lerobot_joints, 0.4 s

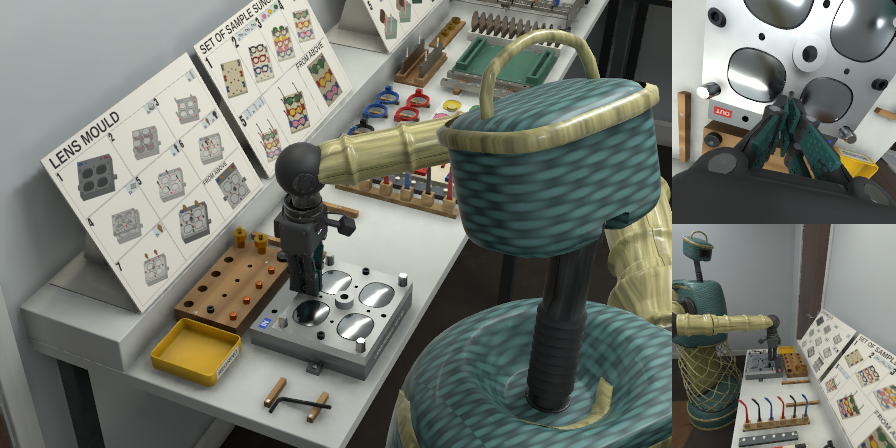R joints 100 35 77 105 -84 -81 -151, 732 -58 76, 0 0 -100, -64 77 0, 4. Torso joints 586. Base. Camera -404 477 1115, 72 -37 -59, -47 -88 -1
{"j1.pos": 100.2, "j2.pos": 34.6, "j3.pos": 77.1, "j4.pos": 104.9, "j5.pos": -84.2, "j6.pos": -80.9, "j7.pos": -150.8, "grip.pos": 3, "t1.pos": 586.3, "forward.pos": 0.0, "left.pos": 0.0, "turn_left.pos": 0.0}

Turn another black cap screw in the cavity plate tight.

{"j1.pos": 101.2, "j2.pos": 34.3, "j3.pos": 75.9, "j4.pos": 104.9, "j5.pos": -83.6, "j6.pos": -80.1, "j7.pos": -109.0, "grip.pos": 0, "t1.pos": 586.1, "forward.pos": 0.0, "left.pos": 0.0, "turn_left.pos": 0.0}
